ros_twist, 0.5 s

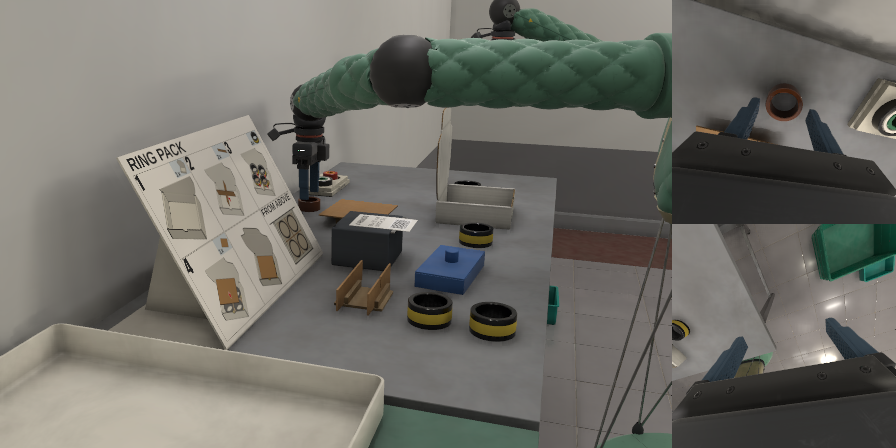R 626 -553 249, 0 0 -100, 0 -100 0, 110. L 918 128 46, 0 0 -100, 14 -99 0, 65. Base. Camera 200 1559 457, 39 -87 -29, -91 -41 1

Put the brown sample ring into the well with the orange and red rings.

right_twist: {linear: {x: 0.000, y: 0.000, z: 0.000}, angular: {x: 0.00, y: 0.00, z: 0.00}}
right_gripper: {position: 0.110}
left_twist: {linear: {x: 0.000, y: 0.000, z: -0.037}, angular: {x: 0.00, y: 0.00, z: 0.00}}
left_gripper: {position: 0.065}
cmd_vel: {linear: {x: 0.000, y: 0.000}, angular: {z: 0.000}}
